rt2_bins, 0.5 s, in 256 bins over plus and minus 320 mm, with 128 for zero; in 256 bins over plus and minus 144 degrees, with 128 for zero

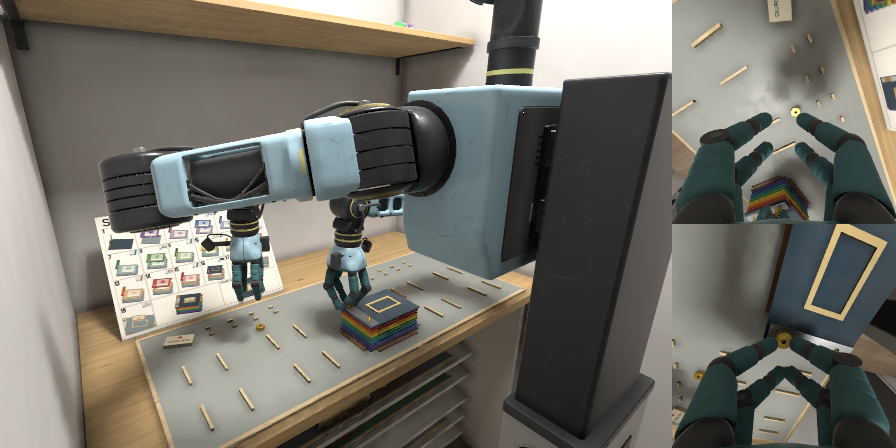R 334 82 97, -3 8 -100, -95 -31 0, 11, tips 18 -14 130, 19 13 130, -19 7 131, -19 -5 131. L 456 253 127, 0 0 -100, 87 -49 0, 24, tips 18 20 131, 19 -20 131, -19 -20 131, -19 20 131. Base. Camera -256 520 501, 78 -55 -29, -58 -82 -1

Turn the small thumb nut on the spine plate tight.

0 130 128 128 128 128 111 255 128 128 128 128 128 128 128 128 128 128 128 128 128 128 128 128 128 128 199 128 128 128 128 128 128 128 128 128 128 128 128 128 128 128
